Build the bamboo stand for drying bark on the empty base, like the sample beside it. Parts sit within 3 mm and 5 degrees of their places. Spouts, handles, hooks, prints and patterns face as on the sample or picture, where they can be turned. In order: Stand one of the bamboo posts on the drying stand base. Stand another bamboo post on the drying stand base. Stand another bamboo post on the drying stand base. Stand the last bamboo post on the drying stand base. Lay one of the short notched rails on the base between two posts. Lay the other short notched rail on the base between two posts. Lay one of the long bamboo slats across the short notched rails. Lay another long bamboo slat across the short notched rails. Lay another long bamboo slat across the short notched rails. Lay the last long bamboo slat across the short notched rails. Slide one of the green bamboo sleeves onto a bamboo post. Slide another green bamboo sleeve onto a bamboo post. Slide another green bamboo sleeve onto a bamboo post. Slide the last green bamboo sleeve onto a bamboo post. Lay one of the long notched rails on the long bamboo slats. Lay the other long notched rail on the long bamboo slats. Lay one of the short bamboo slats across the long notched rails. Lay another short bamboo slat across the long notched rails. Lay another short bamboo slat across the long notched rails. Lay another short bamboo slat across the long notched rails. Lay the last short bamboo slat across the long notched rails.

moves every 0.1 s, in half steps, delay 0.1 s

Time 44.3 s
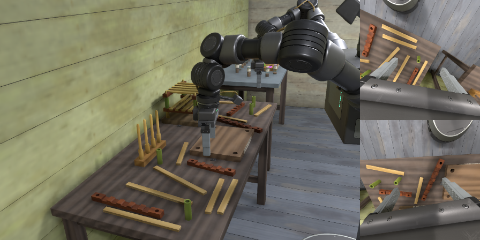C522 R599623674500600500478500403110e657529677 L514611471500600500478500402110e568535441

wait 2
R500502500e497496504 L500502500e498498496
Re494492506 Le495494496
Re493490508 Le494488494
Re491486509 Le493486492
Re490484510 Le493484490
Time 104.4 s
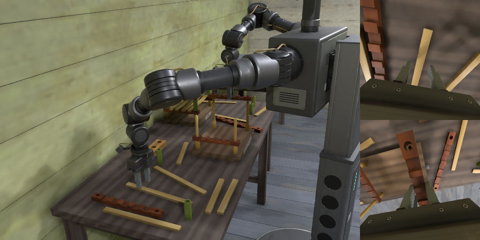C522 R555631643500600500540500592027e595535680 L452675519500600500552500585044e481569480

R500540500 L500524500
R500552500 L500510500
R500564500
R500570500
R500570500
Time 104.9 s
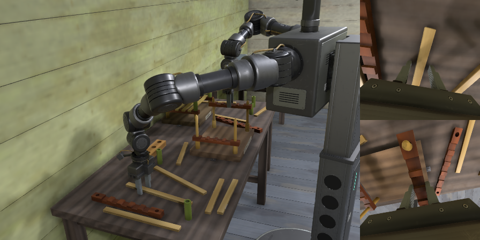C522 R555645643500600500540500592027e591547681 L452680518500600500552500585044e481571481

R502566501e488548499
R501560498e490540497
R501544498
R500530500
R502518501
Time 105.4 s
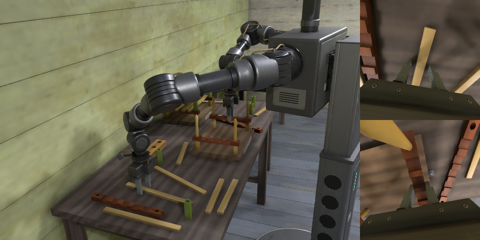C522 R555660643500600500540500592027e589557680 L452680518500600500552500585044e481571481

R502512501
R500506500
hold
hold
R500506500500500500516 L499500502500500500460
L499500502500500500460
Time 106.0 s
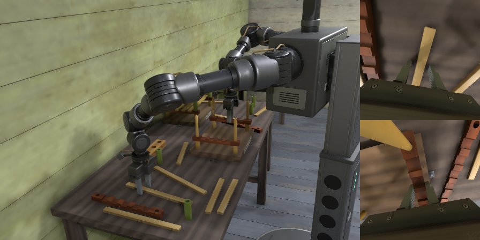C522 R555662643500600500540500592027e588558680 L452680518500600500552500585044e481571481

L499500502500500500460
L500500500500500500470
hold
hold
hold
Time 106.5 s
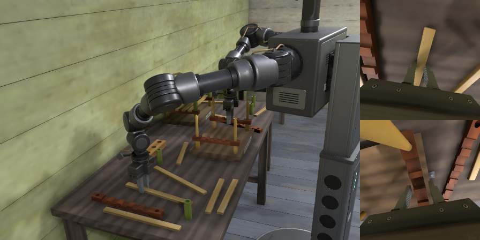C522 R555663643500600500540500592043e588558680 L452680518500600500552500585021e481571481

hold
hold
R500476500 L505480506
R503448500 L517464514
R519424501 L539462535
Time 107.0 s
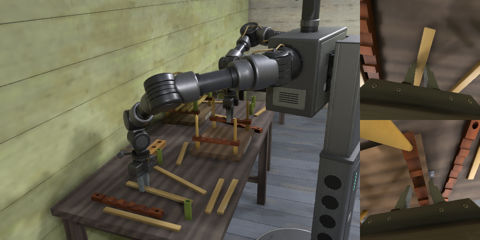C522 R555657643500600500540500592043e589554681 L453676520500600500552500585021e481569480

R534416500 L562470554
R540428502e532438513 L577478568498500499500
R538448502 L581484576e487494545
R523472502 L583488577e486492554
L579490572
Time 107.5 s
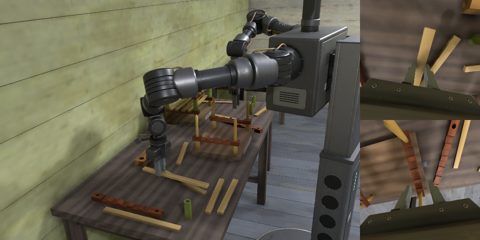C522 R563641643500600500540500592043e597541684 L473670538500600500552500585021e479566488

L566492560
L549492548
L530496524
hold
hold
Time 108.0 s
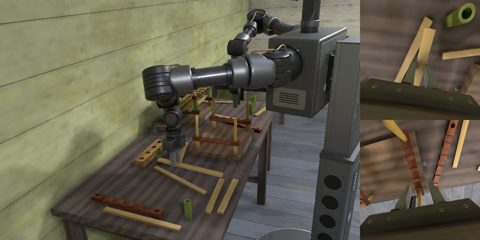C522 R563641643500600500540500592043e597541684 L484669548500600500552500585021e477567497

L498500499
B500500501
B503500509
B509500523
B515501541
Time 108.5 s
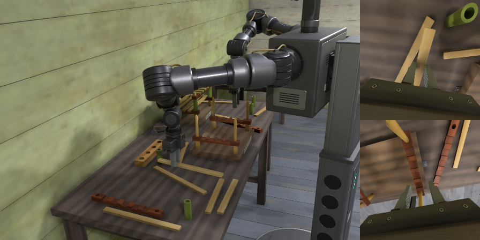C522 R560641642500600500537500593043e592541684 L483669545500600500550500587021e478567494

L495504496 B520501555
R494500498500498500500 B524501566
R496500496 B526502570
B526502572
B524502566
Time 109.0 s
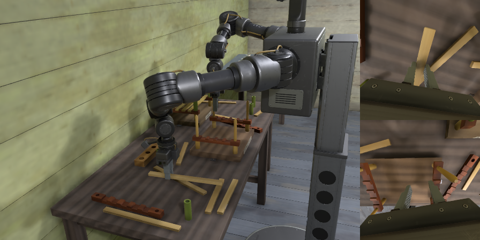C522 R529641631500600500514500599043e551541679 L477669518500600500529500596021e484567467

B521501557
B517501545
B511501529
R504498502 L502496503 B504501512
R506498506 L503496505
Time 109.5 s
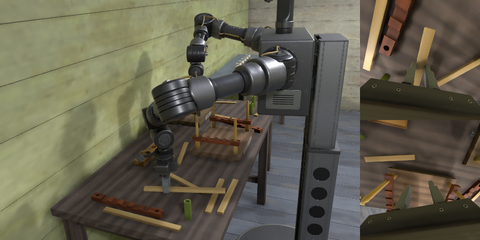C522 R512641620500600500500500600043e527541671 L476669501501600500514500599021e491567452

R506498506498502501500
hold
R499500498500500500500
hold
R499500498
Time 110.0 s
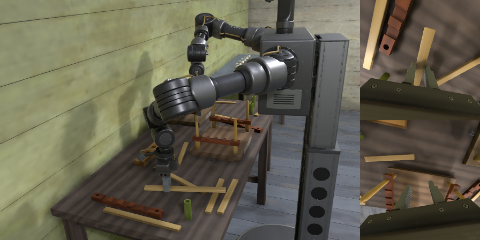C522 R513641621500600500501500600043e528541672 L476669502500600500515500599021e490567453

hold
hold
hold
hold
R501482502500510500500 L501472502500492500500 B500500500
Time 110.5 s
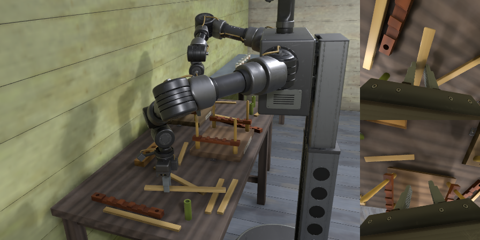C522 R513641621500600500501500600043e528541672 L476669502500600500515500599021e490567453

R503464505500520500500 L503442505502484499500
R508448514500528500500 L509418515502478499500
R516442523500532500500 L514404527503474501500
R522446536500536500500 L518402541503472501500
R525452545500538500500 L523408554503470498500e491438524
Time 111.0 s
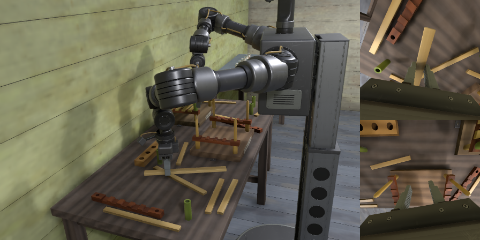C522 R515628626499600500526500596043e534532678 L479648507499600503494497600021e491556451

R531464554500538500500 L530418568502470499500e482428548
R534474559500538500500 L534428580502470499500e479430562
R534484564500538500500 L540442588502470499500e476444573
R534488564501538497500 L542452592504470500500e478458583
R534492564501538497500 L544464595503470501500e476464592
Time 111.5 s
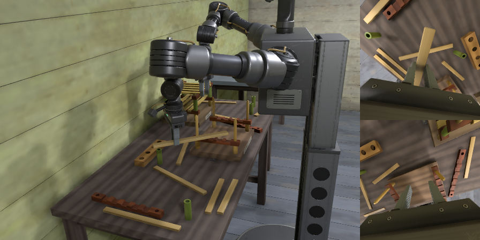C522 R524622642499600500559501581043e549529692 L488630529498600505467495594021e486540469

R533496562500536500500 L544470595503470501500e479468597
R534502564500536500500 L546478599503470501500e484474608
R535504565500538500500 L547482600503470501500e490476614
R534506564500538500500 L545486601503470501500e496478613
R532506565502538499500 L545488601505468501500
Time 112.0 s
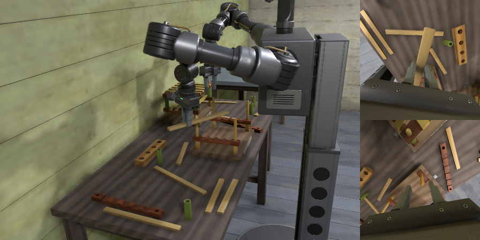C522 R533622659499600499583501556043e567532706 L500624555495600506442492581021e483532499

R530508564502536499500 L544490600504468502500
R530510564502536499500e565518533 L544490600504470502500
R528512565500538500500 L545490601503470501500
R528512565500538500500 L547492600503470501500
R528512565500538500500 L547496600502470503500e544490611
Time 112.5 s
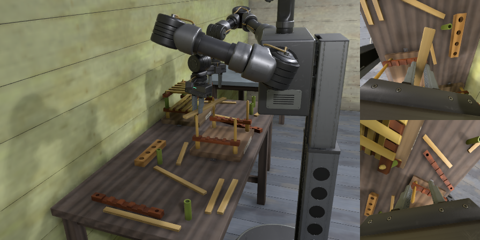C522 R541625676500600500597500524043e584538714 L512622582492599506422490561021e488530530

R526512566502538499500 L546502599502470503500e559476609
R525512564502536499500 L540518588502472503500e555494598
R525512564502536499500 L533534574504476502500e544520583
R521512565501538502500 L521562546503482501500
R519512566501538502500 L508584521503488501500e502574541
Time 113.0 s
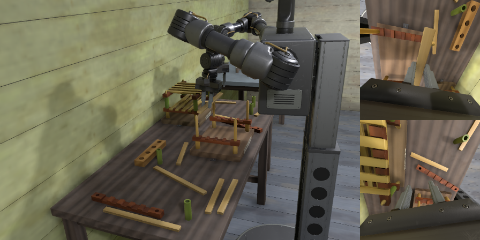C522 R548628694500600500599500489043e601547719 L522629604488599505410487541021e501533555

R519512566502538499500 L500600504e491588527
R519512566502536499500 L497600499
R519512566500536500500e533512501 L499586498
R517512567500538500500e529508501 L502564499
R515512568502538499500e522506501 L502534499
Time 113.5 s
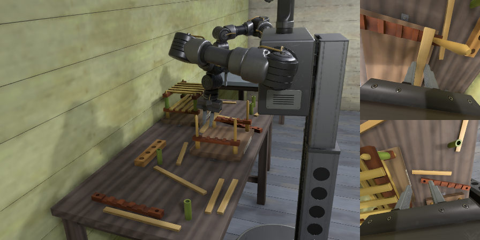C522 R553632712500600499590500455043e611552720 L522653605488599505409486539021e499552560

R517514567502538499500
R514514566503538501500
R514516566502536499500
R514518569500536500500
R511518568500538500500
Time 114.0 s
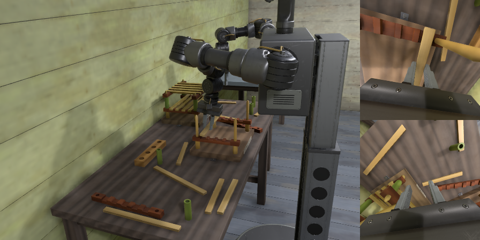C522 R557636731500600499569499427043e614555720 L522654604487599506409486539021e499553560

R510520566503538501500
R510524566503538501500
R509526565502536499500
R509528565502536499500
R509532565501538502500
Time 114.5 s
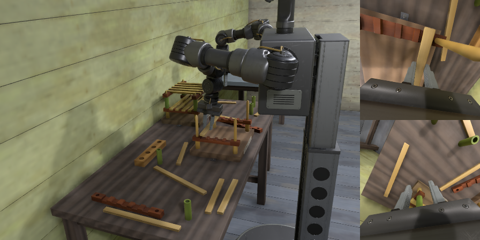C522 R560643749501600500540500408043e609556720 L522654604487599506409486539021e499553560

R508536563501538502500e472522503
R509540558500538500500
R507546554502538499500
R504550549502538499500
R504554542500538500500 L499500498
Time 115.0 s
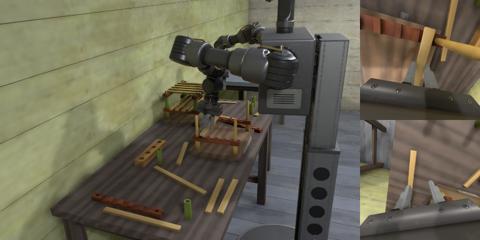C522 R562655764500600500505500400043e598562720 L522654605487599506409486539021e499553560

R504558533501536502500
R504560526503534501500
R502552515503530501500
R501540506500522500500
R501522502500512500500
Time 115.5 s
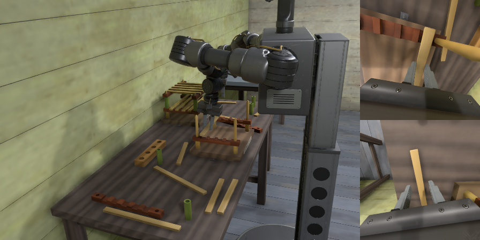C522 R563669770500600500476500403043e588573718 L522654605487599506409486539021e499553560

R499506498
hold
hold
hold
hold
R501508502500502500500 L500510500e496516498
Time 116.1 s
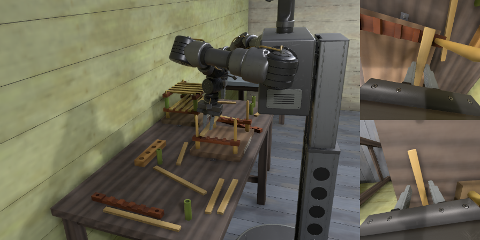C522 R562670770500600500475500403043e588574718 L522654604487599506409486539021e499553560

R502518503 L501520497e498532501
R501534502 L505518497e497530499
R500544500 L507506496e495520496
R502538499 L507502496499500498500e494514494
R500522500 L502502499496500493500
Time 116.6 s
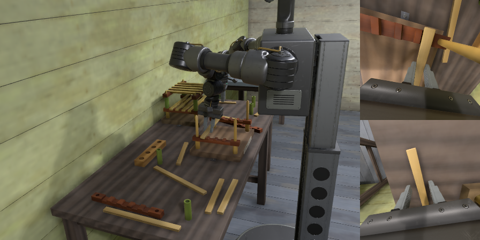C522 R563678770500600500474500403043e584581716 L523657604488599506409486539021e498559559

R500510500 L500508500492500484500
R500502500 L498508501492500479500
L497506502495500484500
L497502499
hold
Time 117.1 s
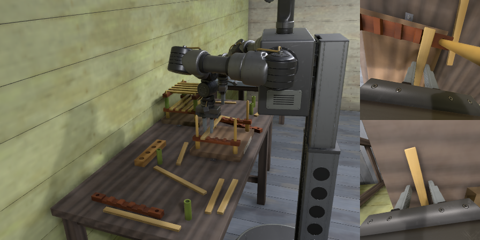C522 R563680770500600500474500404043e583582716 L523659604501600500408501539021e496562557

hold
hold
R499500498501500502460 L500502500500500500510
R499500498501500502460 L500502500500500500507
R500498500500500500460
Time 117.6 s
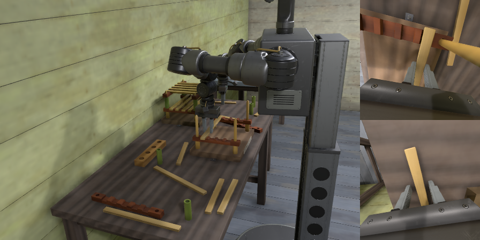C522 R563680770500600500474500404043e585582716 L523659604500600500408500539022e496562557

L500500500
R500500500500500500470
hold
hold
hold
hold
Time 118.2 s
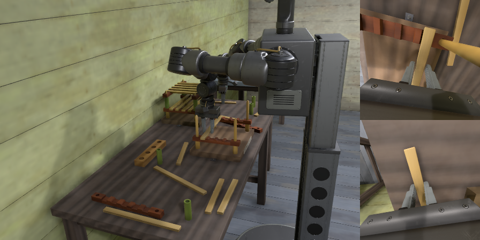C522 R563680770500600500474500404021e584582716 L523659604500600500408500539028e496562557

hold
R500478500 L499478498
R499454498 L499450498500504500500
R498426497 L497422495500512500500
R499408494 L497406488500522500500
R495394491 L486396478500526500500e496408470
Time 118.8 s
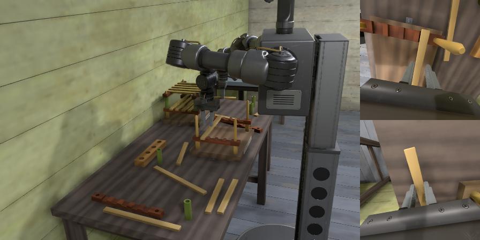C522 R562666770499600501474500404021e590571719 L522644603500600500412500547028e495551554

R492392486 L478398467500528500503e492410456
R486392481 L469408453500528500500e487418440
R481396476 L461426440500526500500e491418431
R473400467 L451444427500526500500e487428417
R464404456e505448497 L443460418499528498500
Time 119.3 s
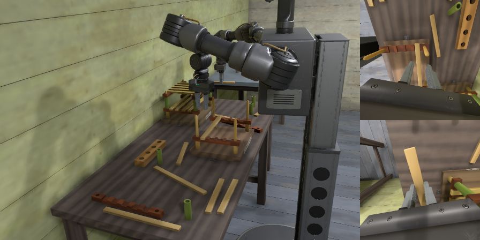C522 R558638765499600500474500403021e597557720 L513622590499600501426499568031e492528537

R454418444e501444495 L439480411499528498500
R443432434e490442492 L437494407500526500500
R438456425e486460492 L437508407500526500500
R434474418e477474493 L438516409498528501500
R432490415e468486494 L437524412498528501500
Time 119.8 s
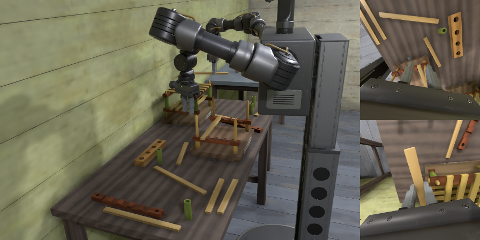C522 R543622747500600501474501404021e595545718 L497621566500600500446500584031e486526511

R429498414e460488492 L437528412500528500500
R430502416e456488489 L439532411500526500500
R431498418 L439536411500528500500e492538414
R444498431 L443540413500528500500e494542417
R458500451 L443540413498528501500
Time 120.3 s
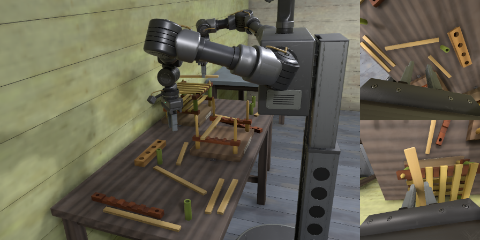C522 R526622726500600501474501404021e584541715 L480630542501600501469500595031e483534487

R479502473 L442540416499528503500
L443540418501528502500
R500498500500500500500 L442542416500528500500
L441542414498528501500
L442540416499528503500
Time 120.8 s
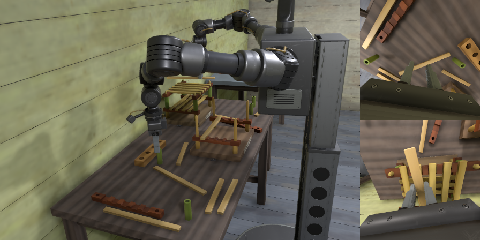C522 R523622722500600500474500403021e581541714 L465641519501600500494500600031e485543469

L442540416501528502500
L442540416501526502500e510542459
L444542415500526500500e509544464
L442546416498528501500e507546470
L444550419499528503500e505546481
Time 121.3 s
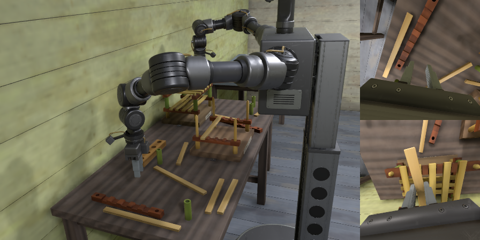C522 R523622722500600500474500403021e581541714 L449653496501600500519500598031e487554459

L448558426501528502500e500548493
L453562435501528502500e498554501
L466562453498522501500
L482556474498516501500
L493532492501510502500
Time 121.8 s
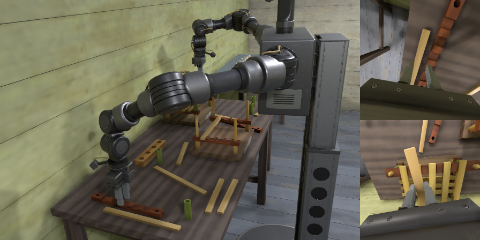C522 R523622722500600500474500403021e581541714 L439668481501600500540500592031e486566460

hold
L501498502
hold
hold
R500500500
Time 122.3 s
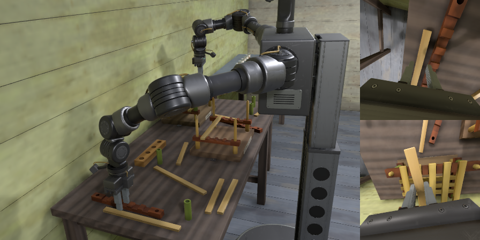C522 R523622722500600500474500403021e581541714 L439670481500600501541500591031e487567460

L500504500
L502512499497500499500
L502526499
L500542500
L500544500
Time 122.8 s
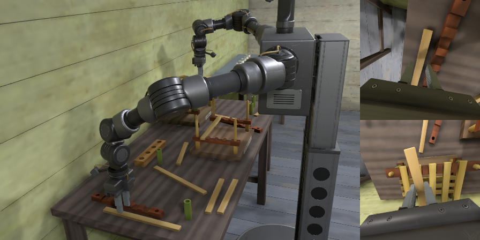C522 R523622722500600500474500403021e581541714 L439675481500600499541500591031e486570462

L500532500
L500516500
L500506500
hold
hold
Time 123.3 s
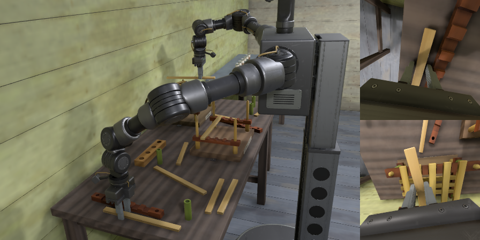C522 R523622722500600500474500403021e581541714 L439680481500600499541500591031e485574464

L500500500500500500469
hold
hold
hold
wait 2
L500476500
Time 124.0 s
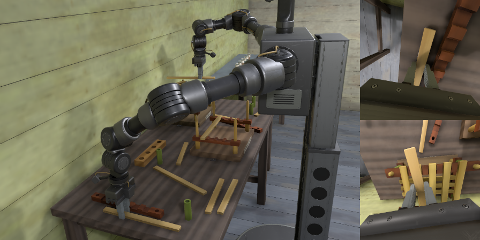C522 R523622722500600500474500403021e581541714 L439680481500600499541501591021e485574464

L501448502
L506422506
L512410516
L524418539
L537438564
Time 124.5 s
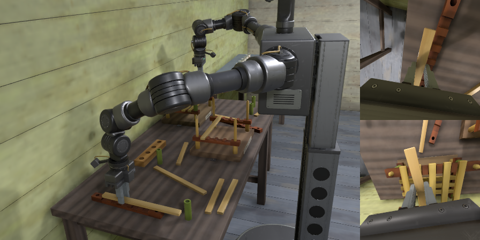C522 R523622722500600500474500403021e581541714 L441661485500600500541500591021e487561458

L549472580
L554500589e488494523
L553526587
L547540581
L533550555
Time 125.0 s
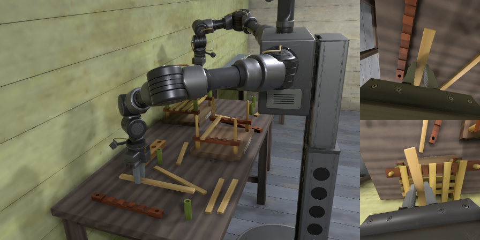C522 R523622722500600500474500403021e581541714 L454662508500600499541501591021e484562465

L518550529
L506534510
hold
hold
hold
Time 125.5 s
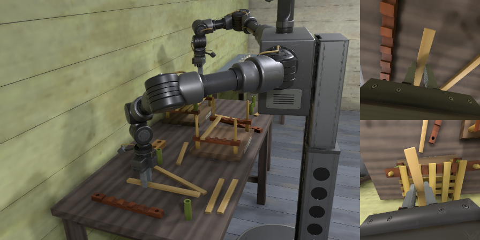C522 R523622722500600500474500403021e581541714 L457669511500600499541500591021e483567468

hold
hold
B496500497
B485500488
B470501476
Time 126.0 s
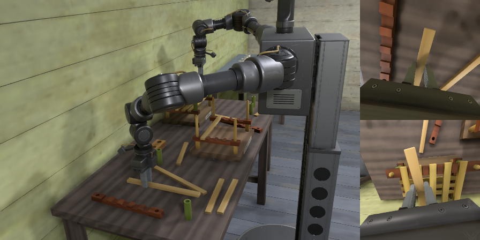C522 R526623723501600500473501404021e586541714 L457670513501600499543500590021e485567469

R512496500 B456501465
R517494501 L513490501 B447502459
R516494499 L512492499 B445502458
B447502459
B457501468
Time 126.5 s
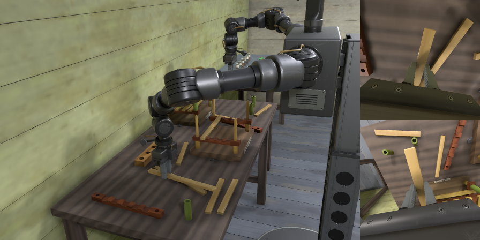C522 R579622724499600500459500409021e635541706 L480668526499600499556501583021e498567479

B470501478
R487502501 B485500489
L496502498
hold
hold
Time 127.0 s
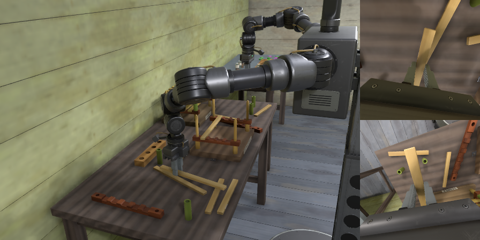C522 R592622722500600500455500411021e648541703 L485669529500600499559501581021e503567481

hold
hold
hold
hold
hold
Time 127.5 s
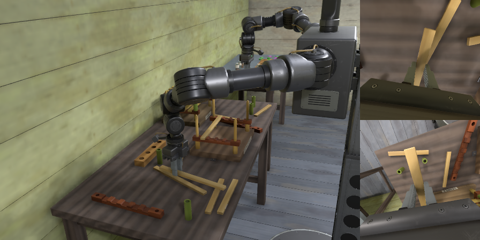C522 R592622722500600500455500411021e648541703 L485669529500600499559501581021e503567481

hold
hold
L504472502500506500500
L510446507501514499500
L522424515501522499500
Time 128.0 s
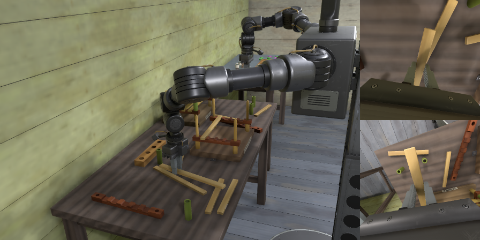C522 R592622722500600500455500411021e648541703 L486663530500600500563500578021e503563480

L536416524501526499500
L551416537503528497500
L563426545502528496500
L570434552502528496500
L573442555502528496500e501456545
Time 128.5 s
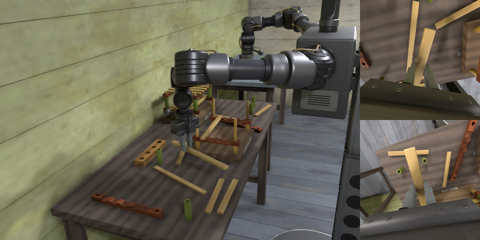C522 R592622722500600500455500411021e648541703 L500643540502600502580497560021e503551483

L576450558500528497500
L578456561500528497500
L578460567502528496500
L577464568502528496500
L574470571502528496500
